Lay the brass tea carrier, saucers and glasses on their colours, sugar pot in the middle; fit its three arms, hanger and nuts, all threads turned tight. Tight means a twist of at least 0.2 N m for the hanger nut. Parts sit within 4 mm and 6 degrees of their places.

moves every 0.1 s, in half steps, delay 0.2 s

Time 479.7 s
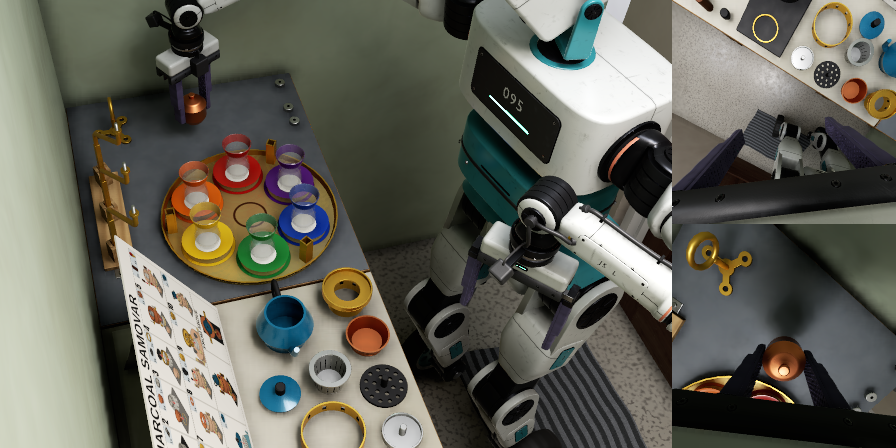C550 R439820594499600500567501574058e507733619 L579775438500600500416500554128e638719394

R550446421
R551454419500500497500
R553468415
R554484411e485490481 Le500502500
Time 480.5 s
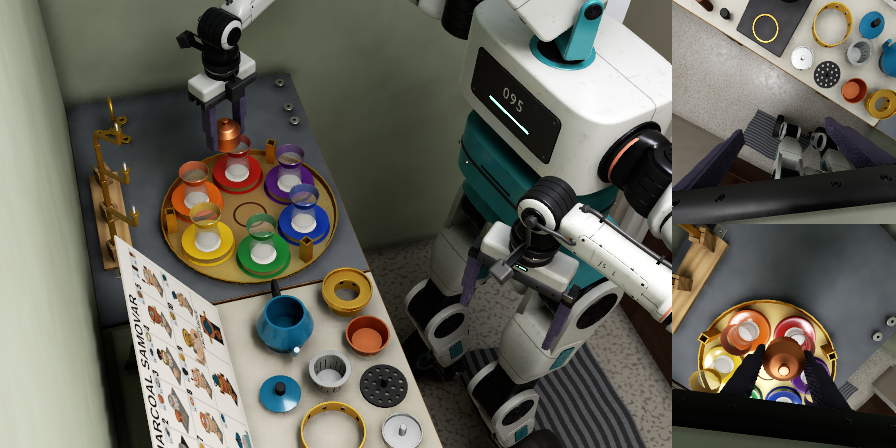C550 R461805558500600501568500574058e506728618 L579775438500600500416500554128e638719394

R531560450
R523570461
R520574467
R519570471
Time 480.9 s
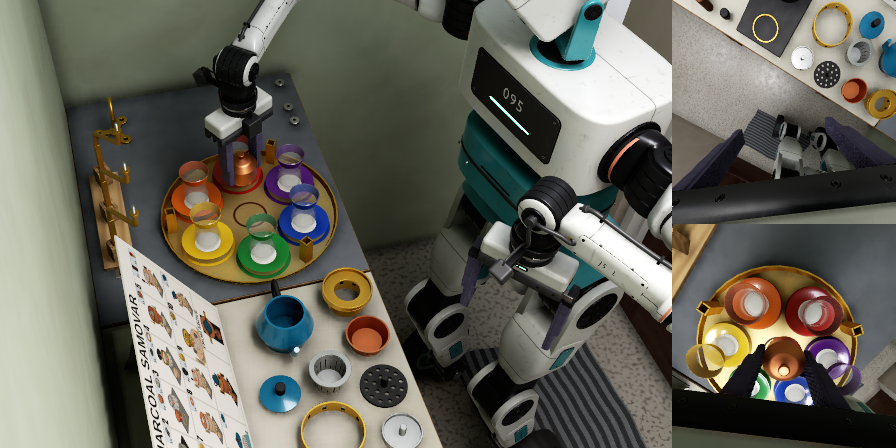C550 R469815545500600501568499574058e501730611 L579775438500600500416500554128e638719394

R514552480
R507532490
R501514496
hold
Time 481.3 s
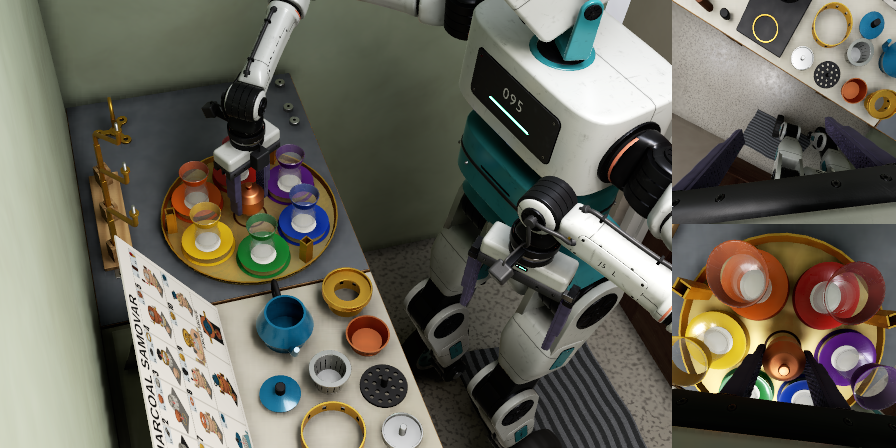C550 R472828539500600500568500574058e499736605 L579775438500600500416500554128e638719394

hold
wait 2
R500504500
R501510499
R501512499
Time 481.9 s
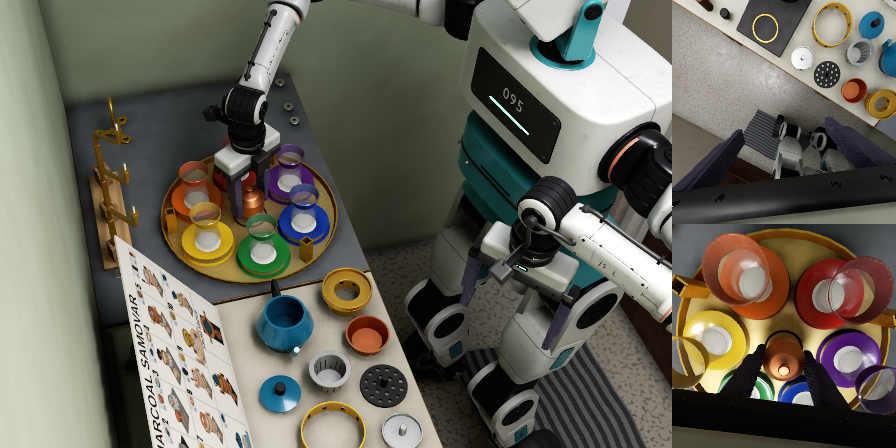C550 R472830539500600500568500574058e499736604 L579775438500600500416500554128e638719394

R500512500500500500513e497496494
R500508500e498498496
hold
hold
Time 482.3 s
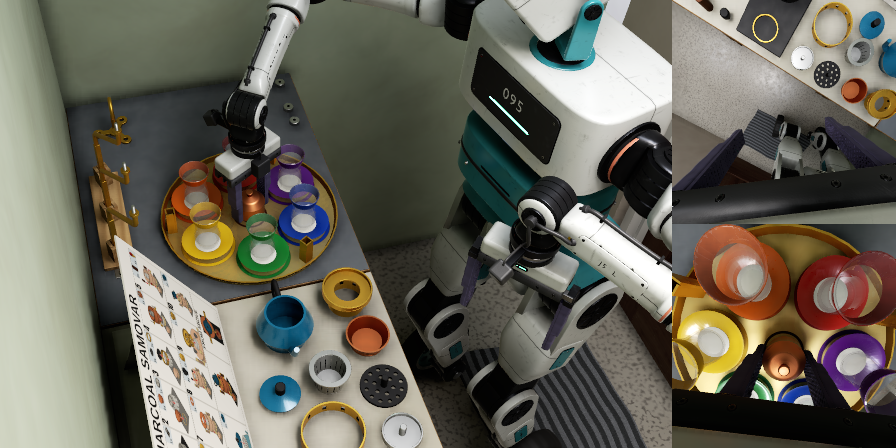C550 R472832539500600500568500574058e498737603 L579775438500600500416500554128e638719394

hold
hold
R500490500
R500478500
R500460500
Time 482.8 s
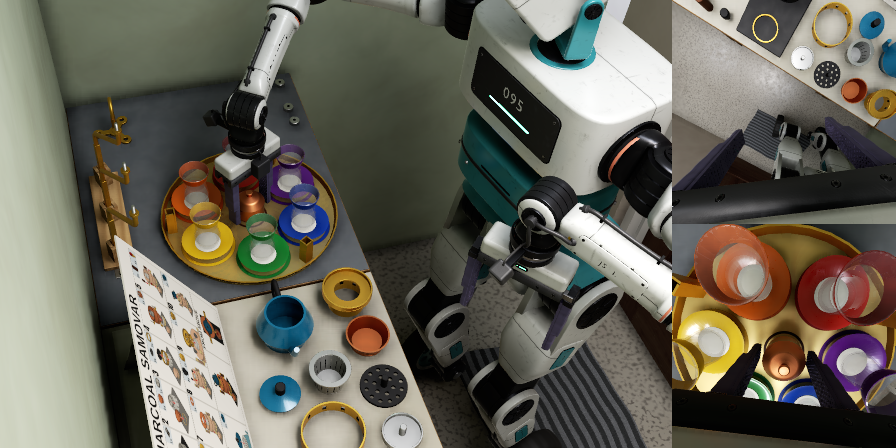C550 R472832539500600500567500574071e498737603 L579775438500600500416500554128e638719394

R500446500
R499434501
R496428502501498501460
R483428506503490503460e500470506
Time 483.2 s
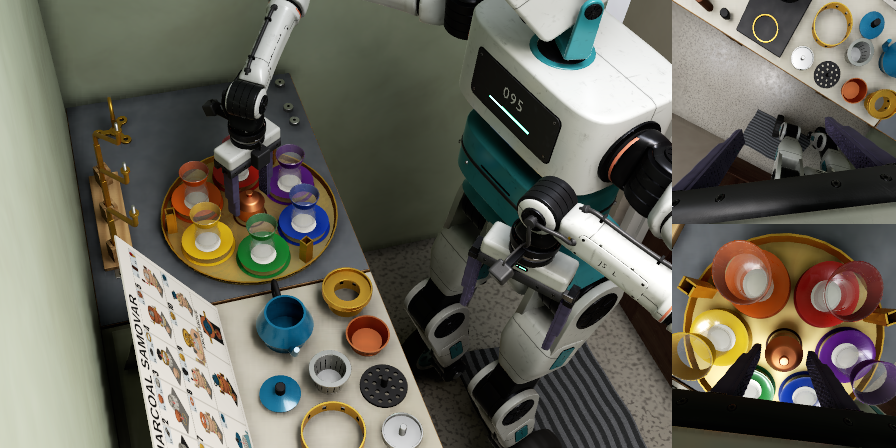C550 R472824539500600500567500574071e499734605 L579775438500600500416500554128e638719394

R465430511504480507460
R440446517507466513473
R419464525508456518500
R407482528506448522500
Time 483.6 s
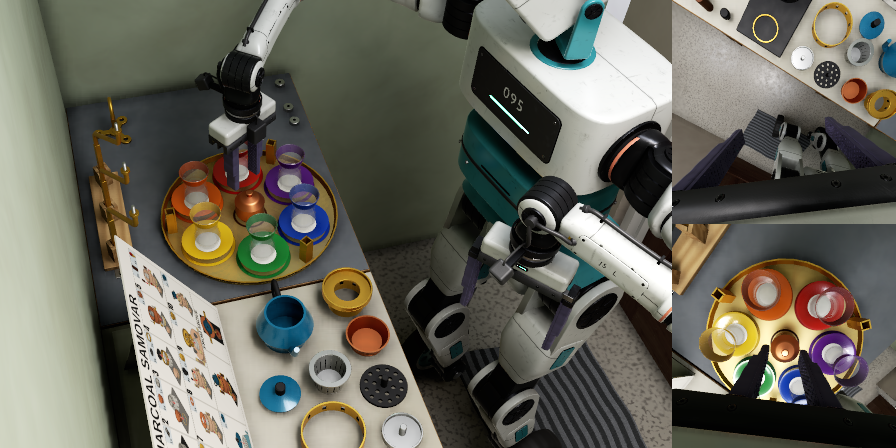C550 R468809540497600501561501579035e500728607 L579775438500600500416500554128e638719394

R400494530506444525500
R398500530506442525500
R398502530504442525500
R399502528502444527500e512502519
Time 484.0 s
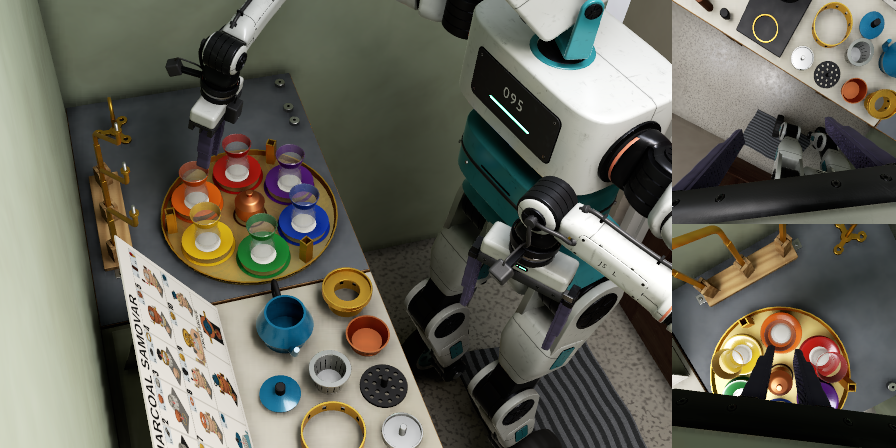C550 R449803546481598503528503596030e500727608 L579775438500600500416500554128e638719394

R400506527501444525500e509504517
R402512525496444524500e508512515
R406518527494446524500
R412520527492450523500
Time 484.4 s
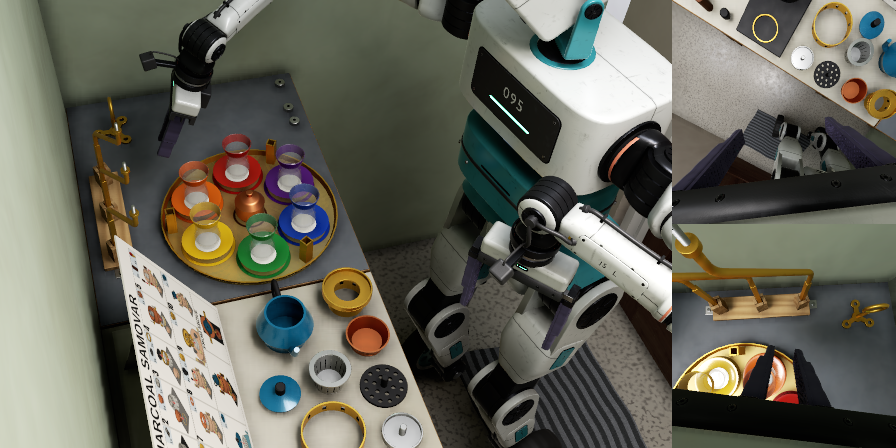C550 R427804553464593493485502599030e502728612 L579775438500600500416500554128e638719394

R419518525492454520500
R437514517492464517500
R456510511495476511500
R476506505497488506500
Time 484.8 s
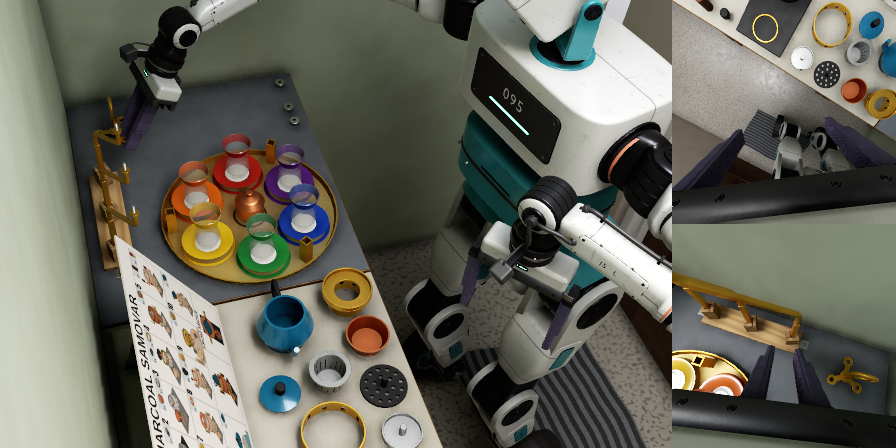C550 R408808559456586473449501586030e502734611 L579775438500600500416500554128e638719394

hold
hold
hold
R494504492
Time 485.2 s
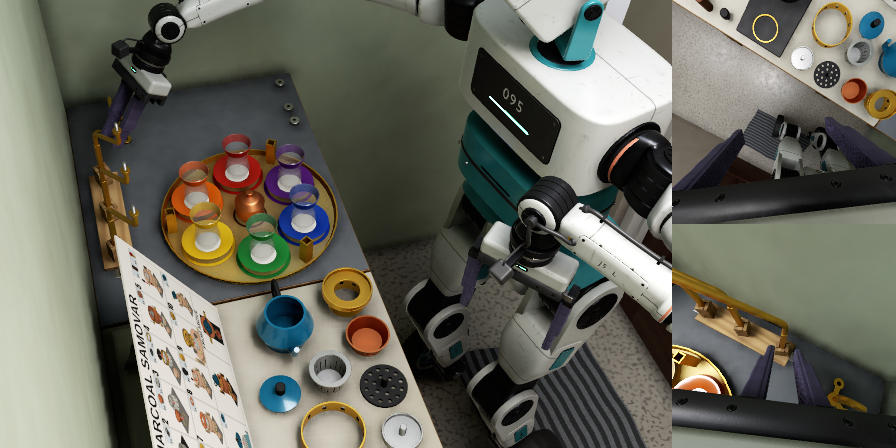C550 R402810561455583466439500579030e501737608 L579775438500600500416500554128e638719394

R484510482
R474516472500498500500
R469518471
R471516475
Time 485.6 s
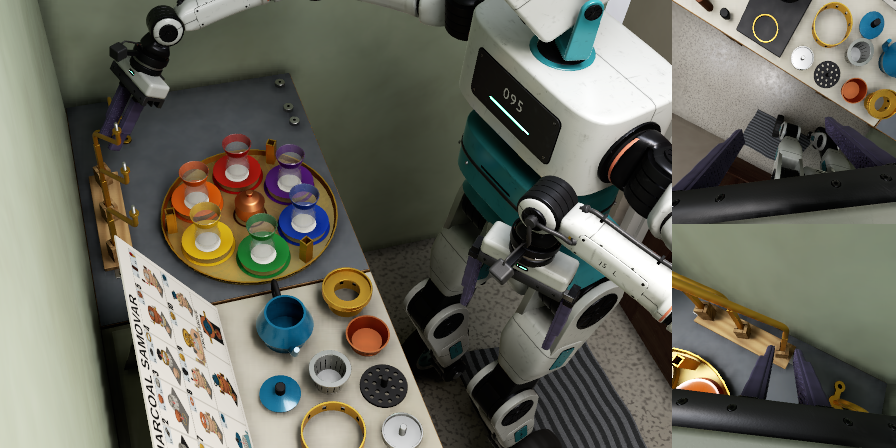C550 R400810559455583466439500579030e500738606 L579775438500600500416500554128e638719394

R480512484
R491506492
hold
R499500501
